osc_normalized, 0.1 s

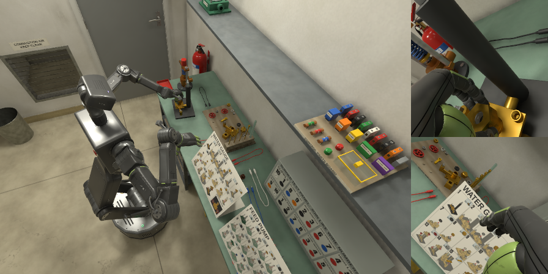R 305 -316 1204, -1 0 -100, 100 1 -1, 96, tips 15 -12 123, 21 106 124, 4 106 125, -13 107 122, -28 104 102. L 621 250 915, 12 6 -99, -92 -38 -13, 29, tips 20 -24 124, 24 -68 125, 5 -68 125, -10 -43 56, -22 -42 51. Base. Camera -30 -834 2114, 40 45 -80, 79 -62 4

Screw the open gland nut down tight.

[0.000, 0.000, 0.000, 0.000, 0.000, 0.000, -1.00, 0.000, 0.000, 0.000, 0.000, 0.000, 0.000, 0.000, 0.000, 0.000, 0.000, 0.000, 0.000, 0.000, 0.000, 0.000, 0.000, 0.002, -0.001, 0.001, 0.001, -0.059, 0.70, 0.000, 0.000, 0.000, 0.000, 0.000, 0.000, 0.000, 0.000, 0.000, 0.000, 0.000, 0.000, 0.000, 0.000, 0.000, 0.000, 0.000, 0.000]
